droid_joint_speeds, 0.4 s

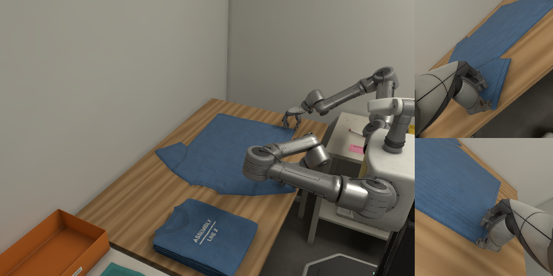R joints 54 110 -81 122 61 -28 50, 519 -549 33, 0 0 -100, 100 -1 0, 31, tips 15 27 134, 24 74 135, 7 75 135, -11 75 131. L joints 94 27 -80 129 -124 94 -69, 402 -49 33, 1 0 -100, -98 19 -1, 31, tips 15 -27 134, 24 -74 135, 6 -74 135, -11 -75 131. Torso joints 553. Base. Camera 206 1239 1073, 36 -76 -54, -90 -43 -1

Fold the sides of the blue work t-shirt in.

[-0.04, -0.03, -0.02, -0.02, -0.12, 0.03, 0.09, 0.69, 0.000, 0.000, 0.000, 0.000, 0.000, 0.000, 0.000, 0.000, 0.000, 0.000, 0.000, 0.000, -0.04, 0.00, -0.05, 0.00, -0.06, -0.02, 0.01, 0.70, 0.000, 0.000, 0.000, 0.000, 0.000, 0.000, 0.000, 0.000, 0.000, 0.000, 0.000, 0.000, 0.000, 0.000, 0.000, 0.000]
